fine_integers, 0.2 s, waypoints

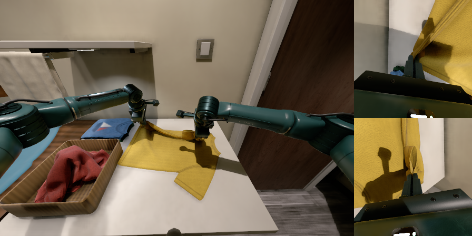R 550 -106 89, 54 -2 -84, 84 -5 54, 3. L 663 168 72, 41 0 -91, -91 1 -41, 3. Base. Head -1 31. Camera 119 -2 426, 85 -2 -52, -2 -100 0
55044,-10579,8917,19423,18435,5465,271,66325,16755,7196,-19794,20006,-4206,313,0,0,0,-202,5479

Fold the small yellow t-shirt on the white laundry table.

53705,-10346,7288,19516,18666,5269,107,66725,16648,6396,-19809,20015,-4199,252,-44,0,4,-202,5479
